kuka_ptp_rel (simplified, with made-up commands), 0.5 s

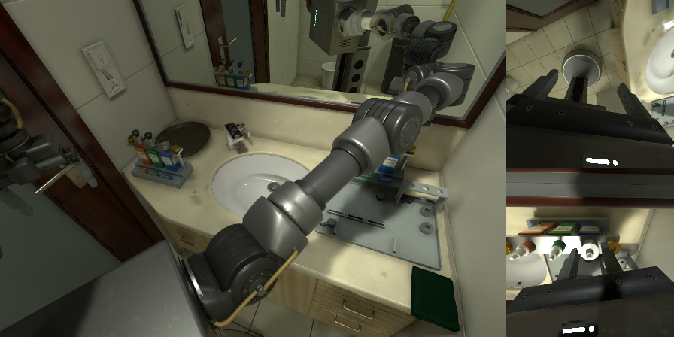R joints 164 70 94 26 63 76 -164, 175 -897 167, 0 -1 -100, -68 -74 0, 41. L joints 156 -3 -114 97 -49 62 -161, 386 -23 343, 0 0 -100, 0 -100 0, 110. Torso joints 611. Base. Camera -101 -212 690, 62 -33 -71, -54 -84 -9

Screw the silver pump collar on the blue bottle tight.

R: PTP_REL {A1 -0.80, A2 -1.26, A3 -0.42, A4 2.52, A5 -2.08, A6 -1.61, A7 6.43}
R: GRIP(25.7)
